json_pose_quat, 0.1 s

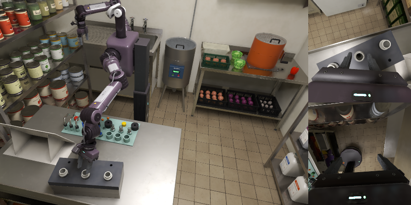R 483 -242 354, 0 0 -100, 0 -100 0, 110. L -20 878 203, 15 39 -91, 93 -36 0, 47. Base. Camera -418 1386 1109, 11 -77 -63, -98 -18 6
{"right": {"position": [0.483, -0.242, 0.354], "rotation": [0.000, 1.000, 0.000, -0.001], "gripper": 0.110}, "left": {"position": [-0.020, 0.878, 0.203], "rotation": [0.122, -0.807, -0.551, -0.174], "gripper": 0.047}, "base": [0.000, 0.000, 0.000]}

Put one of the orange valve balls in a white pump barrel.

{"right": {"position": [0.484, -0.241, 0.354]}, "left": {"position": [-0.020, 0.878, 0.208], "rotation": [0.121, -0.807, -0.551, -0.174]}}
